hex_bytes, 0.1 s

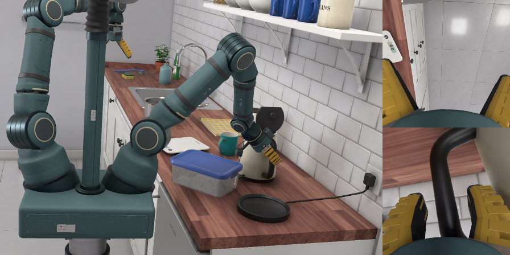R 366 586 1691, 70 70 16, -22 0 98, 48. L -272 290 1813, 0 100 0, -99 0 -17, 87. Camera 1624, 3 28 96, 99 -10 0

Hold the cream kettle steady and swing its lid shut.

8008008007F77FF7F6E8E800800800800800800009
